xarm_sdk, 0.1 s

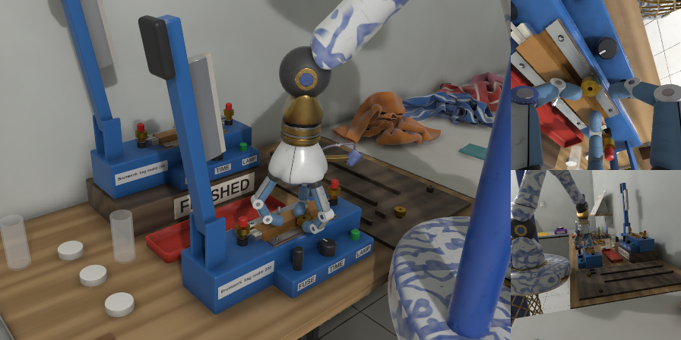R 175 338 86, 0 0 -100, -91 41 0, 37, tips 0 -28 133, 25 11 132, -22 12 132. Base. Camera -540 471 528, 90 -8 -43, -8 -100 3
arm.set_servo_cartesian([174.5, 338.4, 86.2, 179.7, 0.0, -113.9])
arm.set_gripper_position(223)
arm.move_thumb(0.0, -27.7, 132.7)
arm.move_index(24.5, 11.2, 132.4)
arm.move_middle(-22.3, 12.2, 132.1)
base.move(0.0, 0.0, 0.0)

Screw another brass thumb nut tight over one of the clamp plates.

arm.set_servo_cartesian([166.6, 319.0, 86.7, 179.6, -0.2, -114.2])
arm.set_gripper_position(215)
arm.move_thumb(0.0, -26.6, 132.3)
arm.move_index(21.9, 12.8, 132.0)
arm.move_middle(-22.4, 12.3, 132.1)
base.move(0.0, 0.5, 0.0)
